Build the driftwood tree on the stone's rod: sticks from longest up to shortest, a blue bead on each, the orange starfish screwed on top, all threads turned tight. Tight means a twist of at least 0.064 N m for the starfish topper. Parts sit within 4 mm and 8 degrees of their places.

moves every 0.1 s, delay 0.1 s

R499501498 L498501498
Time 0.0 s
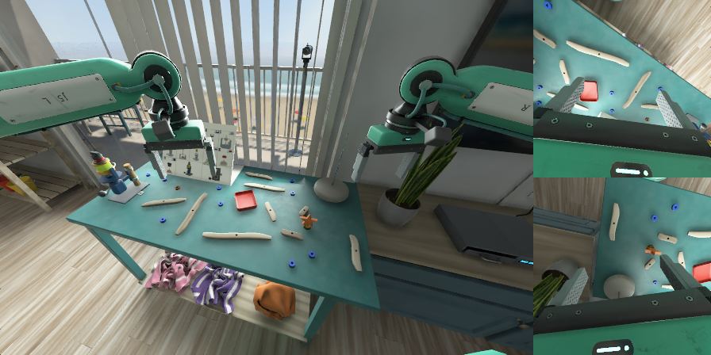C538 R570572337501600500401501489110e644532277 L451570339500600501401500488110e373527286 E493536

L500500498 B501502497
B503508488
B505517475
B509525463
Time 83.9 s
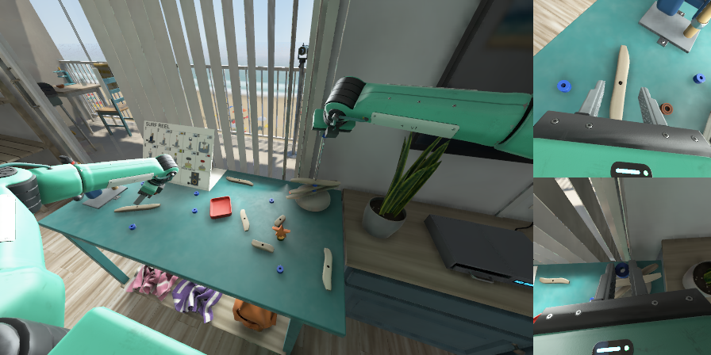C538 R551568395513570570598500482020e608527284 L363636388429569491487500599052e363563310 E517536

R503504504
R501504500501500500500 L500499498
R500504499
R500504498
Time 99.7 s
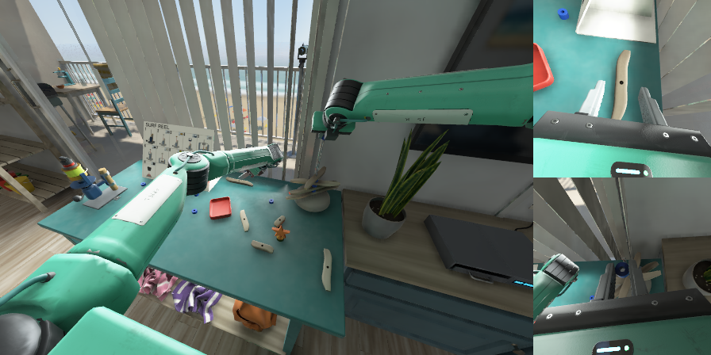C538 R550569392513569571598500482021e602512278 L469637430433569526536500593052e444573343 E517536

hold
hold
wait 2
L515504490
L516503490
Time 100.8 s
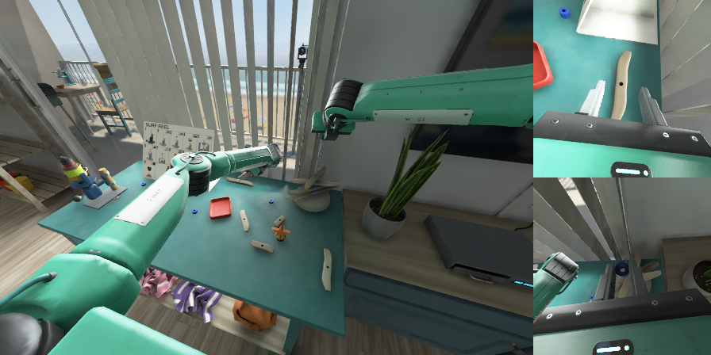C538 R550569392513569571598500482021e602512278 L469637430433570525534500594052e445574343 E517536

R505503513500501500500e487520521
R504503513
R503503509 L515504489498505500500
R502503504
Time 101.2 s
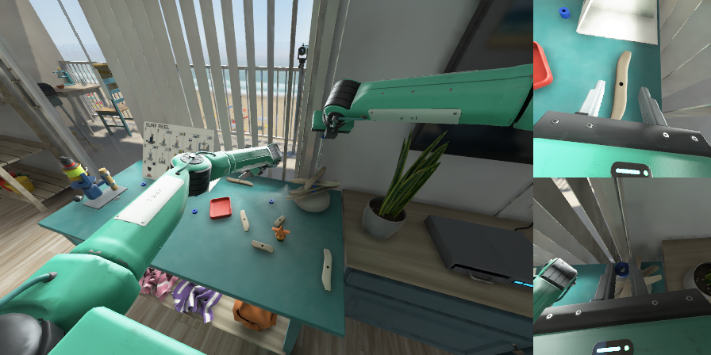C538 R551570397513570571598500482021e600513280 L469638430433570525534500594052e445574343 E517536

R501504500
R500504499
R500503498
R500503498
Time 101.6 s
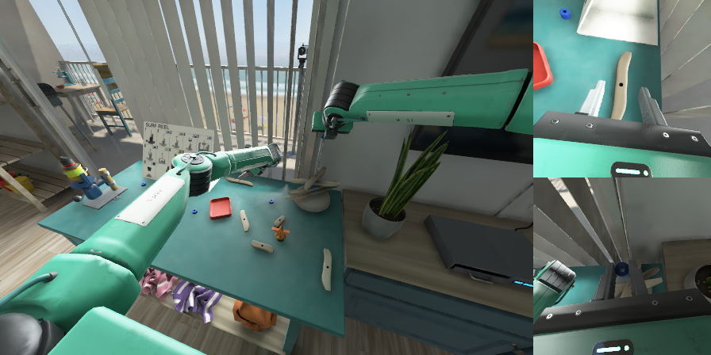C538 R552572398513569571598500482021e600515281 L468637430432569524534500594052e446574343 E517536

R500503498
R499504498
R499505498
R500505498
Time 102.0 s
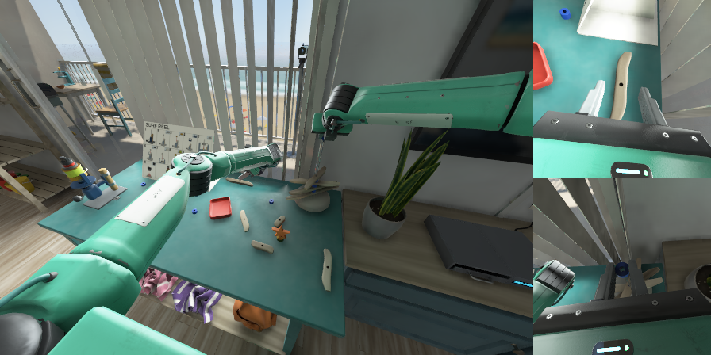C538 R552573398513569571598500481021e600515281 L468637430432569524534500594052e446574343 E517536

R500504497
hold
hold
hold
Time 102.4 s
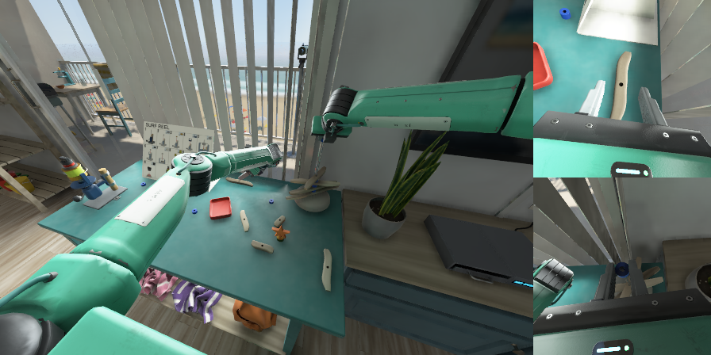C538 R552574398513569571598500482021e600516282 L468637430432569524534500594052e446574343 E517536

hold
R500506498 L513509489
R500513498 L508515491498506499500
R499523498 L503524493
R499532499 L502530493498506499500
R500541499e492532521 L509528491498507499500
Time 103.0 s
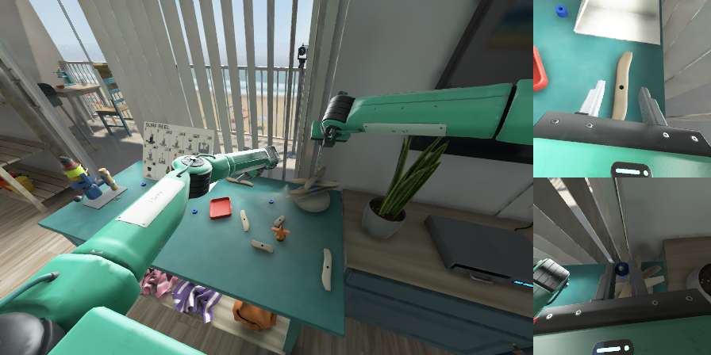C538 R552580398513569571598500482021e601518283 L465642432432569524534501594052e445577343 E517536

R500547498 L516521488
R500549498 L520513486
R500548498 L521508486498507499460
R500541498e491537519 L521505487498507498460
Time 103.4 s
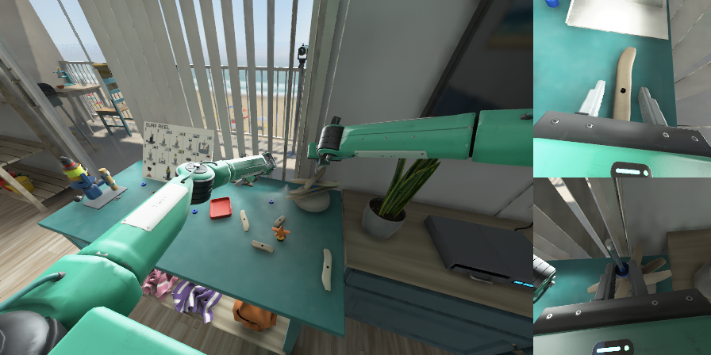C538 R552601399513569571598500482021e601529289 L462650433432569524534501594052e446581342 E517536

R500531498e490531516 L521505486498507498460
R500520498e491526513 L521505486498507499472
R500513498 L522505486
R500507498
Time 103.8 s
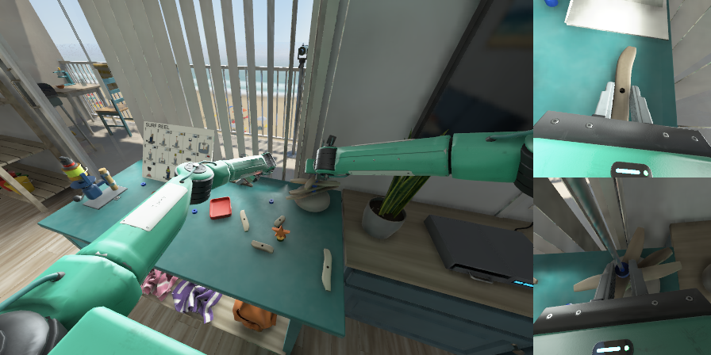C538 R552612399513569571598500481021e600533291 L462650433432569525535500594024e446581342 E517536

hold
hold
hold
R500501498499499500500
hold
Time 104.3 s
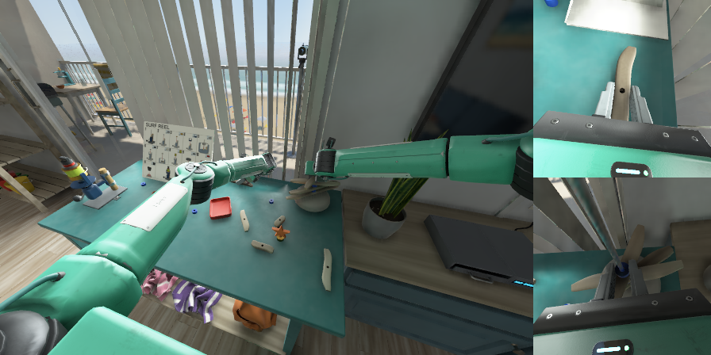C538 R552614399513569571598500482021e600534291 L462650433432569525535501594024e446581342 E517536

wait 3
L521505486
L520505486
hold
hold
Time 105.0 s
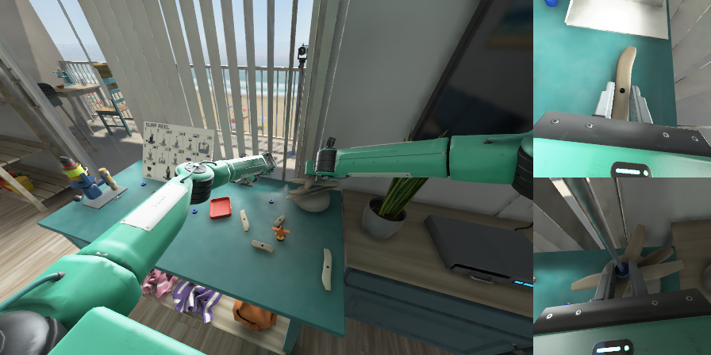C538 R552614399513570571598500482021e600534291 L462650433432569525535501594024e445581342 E517536

hold
R500501498500501500532 L522499486
R500501497 L524491485
R499497493 L526479484499509499500
R498492487 L529471483499512499500
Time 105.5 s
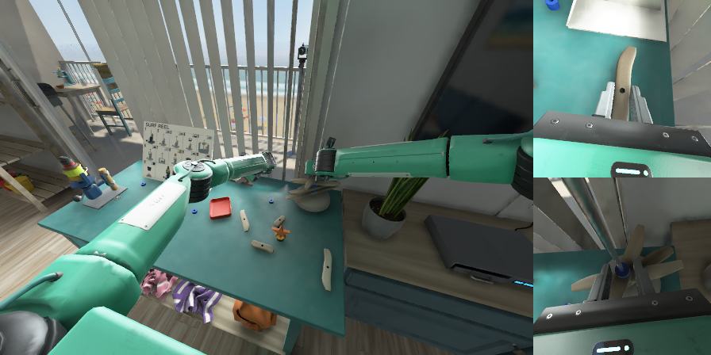C538 R552614398513570571598500482052e600533290 L463646432432569525535500594024e442577343 E517536

R499485477 L531468484499516500500
R502484467 L531469485499518500500
R511492459e518497489 L531471485500520500500
R518503454e523501487 L529472486500520500500
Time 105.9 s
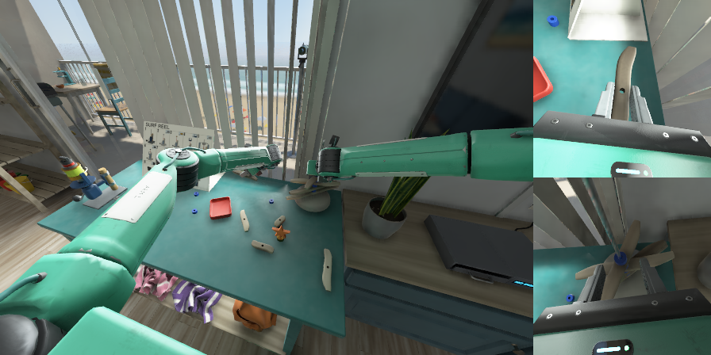C538 R552608390513569571598500482053e604529286 L472633428438569537551500586024e436570343 E517536

R523510451e527507485 L528471487500519500500
R524513452e528511484 L527470488500518500500
R522513456e525512486 L526470488500517500500e512488500
R519511461e521512488 L527469488500518500500
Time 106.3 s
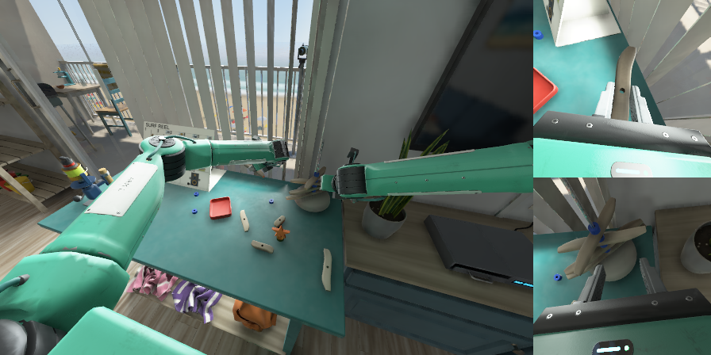C538 R560610370513569571598500482053e617526276 L484621423451569554574500567024e430561343 E517536

R514508471 L528468487500518500500
R509506481e511516498 L528469486500518500500
R504504491e506516503 L527470487500518500500
Re499512507 L528470487500519500500
